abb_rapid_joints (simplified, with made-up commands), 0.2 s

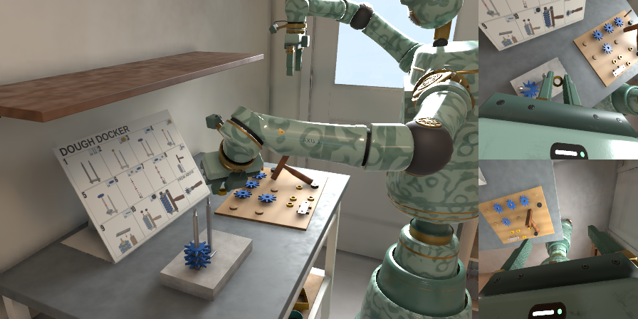R joints 134 23 -107 81 -95 116 -165, 495 -120 361, 0 0 -100, 0 -100 0, 110. L joints 57 84 -45 76 143 -86 146, 489 528 199, 44 -46 -77, -71 -70 1, 19. Torso joints 340. Base. Camera 179 1216 552, 34 -87 -36, -93 -36 -1
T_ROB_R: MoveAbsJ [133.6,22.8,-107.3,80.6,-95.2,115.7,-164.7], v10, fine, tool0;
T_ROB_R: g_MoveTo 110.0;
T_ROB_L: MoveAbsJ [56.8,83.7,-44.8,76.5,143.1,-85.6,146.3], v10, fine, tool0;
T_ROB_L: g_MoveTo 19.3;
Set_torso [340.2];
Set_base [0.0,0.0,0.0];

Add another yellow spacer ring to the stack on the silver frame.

T_ROB_R: MoveAbsJ [133.7,22.8,-107.3,80.6,-95.1,115.8,-164.8], v10, fine, tool0;
T_ROB_L: MoveAbsJ [65.5,80.2,-49.1,66.7,138.5,-86.9,149.8], v300, fine, tool0;
T_ROB_L: g_MoveTo 9.4;
